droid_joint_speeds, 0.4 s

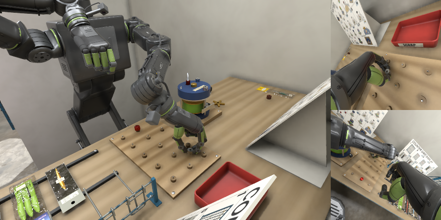R joints 136 44 -109 132 -93 73 -97, 385 -122 233, 0 0 -100, 100 8 0, 13, tips 18 27 106, 18 67 108, 6 43 74, -10 40 66, -22 39 60. L joints 83 -14 -94 36 51 -90 101, 624 -19 24, 0 1 -100, -67 -74 -1, 13, tips 16 -34 123, 24 -62 125, 6 -62 124, -10 -40 65, -21 -39 59. Torso joints 358. Base. Camera 920 -343 408, -67 55 -49, 66 75 -7

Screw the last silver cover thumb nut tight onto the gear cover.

[0.00, 0.00, 0.00, 0.00, 0.00, 0.00, 0.00, 0.86, 0.000, 0.000, 0.000, 0.000, 0.000, 0.000, 0.000, 0.000, 0.000, 0.000, 0.000, 0.000, 0.000, 0.000, 0.000, 0.01, -0.01, 0.01, -0.02, 0.00, 0.00, -0.01, 1.00, -0.001, -0.017, -0.005, -0.003, 0.017, -0.004, 0.001, 0.011, -0.004, 0.000, 0.000, -0.005, 0.002, -0.003, -0.007, 0.000, 0.000, 0.000, 0.000]
